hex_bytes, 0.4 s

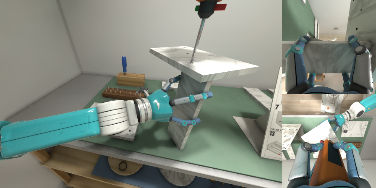R 128 -62 264, -1 100 0, -55 -1 83, 36, tips 0 -25 122, 24 0 122, 0 25 121, -26 0 122. L 137 185 242, 95 0 32, -22 -71 67, 116, tips 0 69 123, 68 0 122, 0 -61 126, -60 0 126. Base. Head 22 35. Camera 392, 0 57 82, 100 0 0

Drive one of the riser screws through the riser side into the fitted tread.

7FC808813800800800D3E8008008008008008008008008008008008008008008008008008003398008008008008008008008008007F4800800800800800800800
